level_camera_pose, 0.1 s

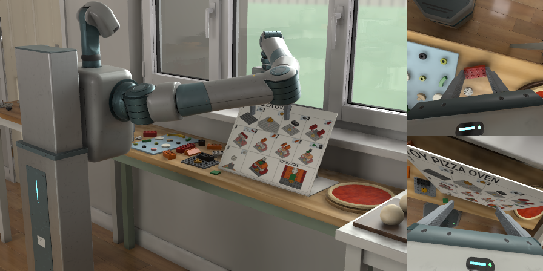R 235 450 1931, 0 100 0, 81 0 -59, 128. L -360 672 2408, 0 100 0, -93 0 37, 63. Base. Camera 692, 0 26 96, 100 0 0
R559612733500600500581500441128 L410668852500600500407500537063 B500500500

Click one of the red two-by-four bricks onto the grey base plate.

L410668852500600500407500537051
